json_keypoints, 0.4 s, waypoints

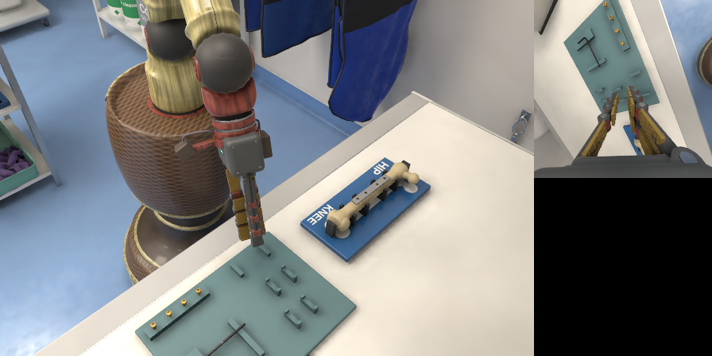R 507 -414 111, 28 -23 -93, -69 62 -36, 17. Base. Camera 757 -825 730, -34 61 -72, 88 48 0
{"arm": {"points": [472.6, -386.9, 223.0, 519.6, -425.7, 118.0, 493.7, -402.4, 104.4]}, "base": [0.0, 0.0, 0.000]}

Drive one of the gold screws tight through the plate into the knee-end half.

{"arm": {"points": [457.7, -467.0, 213.9, 489.1, -477.4, 97.1, 452.0, -479.9, 93.3]}, "base": [-0.2, 0.0, 0.000]}
